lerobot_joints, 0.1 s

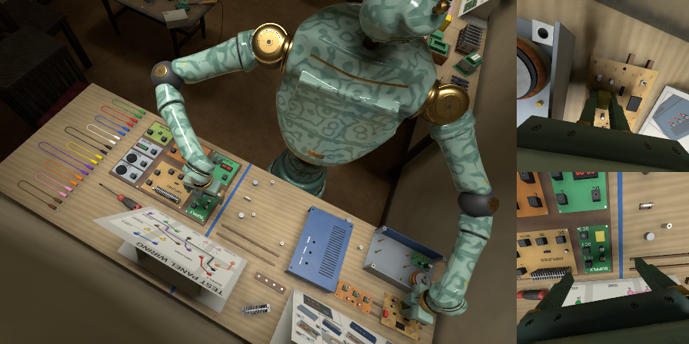R joints 56 62 -75 110 95 -93 75, 394 -313 130, 0 1 -100, 0 100 1, 110. L joints 44 51 -58 60 88 -68 -72, 489 472 22, 15 -2 -99, 99 -9 15, 21. Torso joints 399. Base. Camera 691 -104 1034, -45 -7 -89, -33 94 10
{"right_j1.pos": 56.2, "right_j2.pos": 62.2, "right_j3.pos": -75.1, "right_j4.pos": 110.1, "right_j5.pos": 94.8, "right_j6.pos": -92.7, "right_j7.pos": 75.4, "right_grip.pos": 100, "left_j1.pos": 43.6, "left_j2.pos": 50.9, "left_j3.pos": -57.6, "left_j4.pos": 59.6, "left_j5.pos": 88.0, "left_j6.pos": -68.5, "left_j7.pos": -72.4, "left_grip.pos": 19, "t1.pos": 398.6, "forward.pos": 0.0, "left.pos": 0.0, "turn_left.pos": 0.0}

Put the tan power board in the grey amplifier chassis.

{"right_j1.pos": 56.2, "right_j2.pos": 62.2, "right_j3.pos": -75.1, "right_j4.pos": 110.1, "right_j5.pos": 94.8, "right_j6.pos": -92.7, "right_j7.pos": 75.4, "right_grip.pos": 100, "left_j1.pos": 43.7, "left_j2.pos": 51.6, "left_j3.pos": -57.5, "left_j4.pos": 60.8, "left_j5.pos": 88.3, "left_j6.pos": -69.2, "left_j7.pos": -71.6, "left_grip.pos": 0, "t1.pos": 398.6, "forward.pos": 0.0, "left.pos": 0.2, "turn_left.pos": 0.0}
